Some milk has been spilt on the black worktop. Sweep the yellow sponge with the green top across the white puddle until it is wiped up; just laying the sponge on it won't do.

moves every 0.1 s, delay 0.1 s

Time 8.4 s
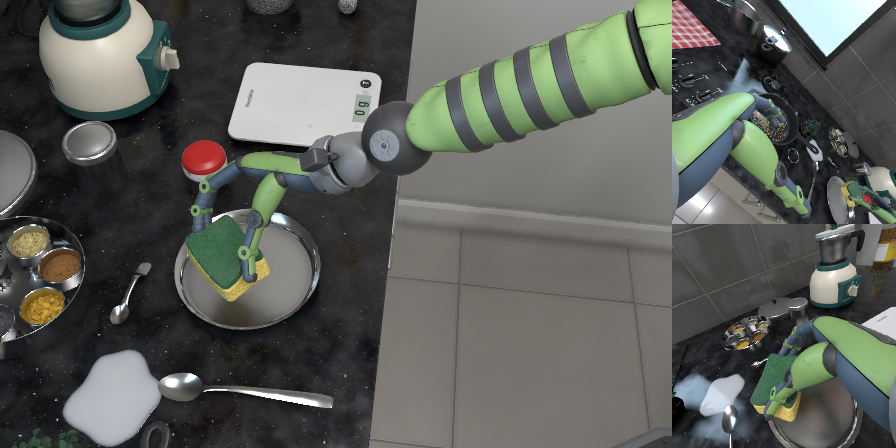C553 R465688383447573456437501578078t515493643i523585644m506587644e597606376 L497656278466542584583472548118t515527641i523390644m506390644e626589234

R469497456501520501500e483558384
R468497454501520501500e484569400
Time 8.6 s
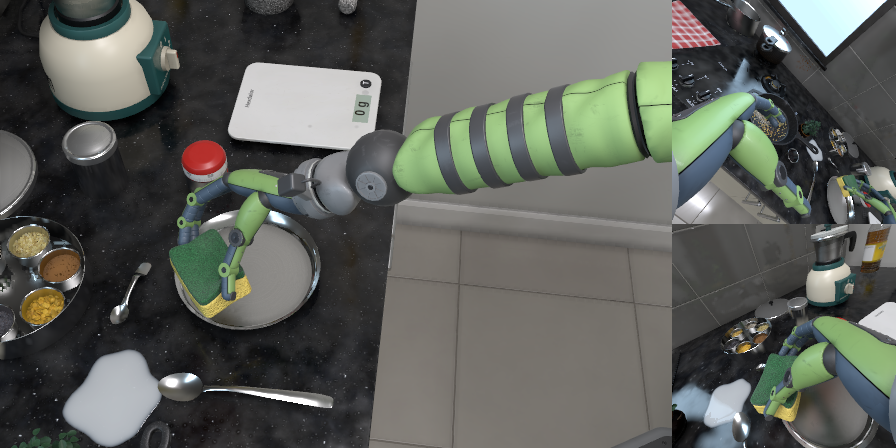C553 R458687375441573464449501586078t515493643i523585644m506587644e594614356 L497656277466542584583472548118t515527641i523390644m506390644e626589234

R467500453501521501500e482576421
R465504451500521501500e478581443
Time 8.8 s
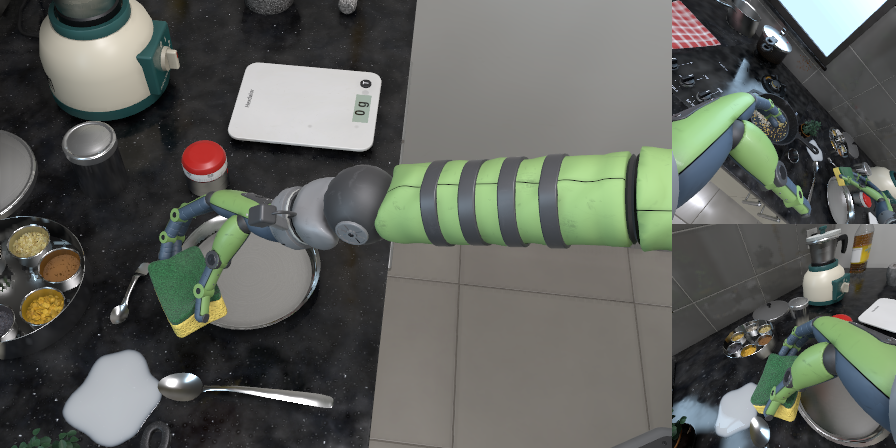C553 R454687369439573469456500590078t515493643i523585644m506587644e591626342 L497656277466542584583472548118t515527641i523390644m506390644e626589234

R463508450500520501500
R465513453500517501500
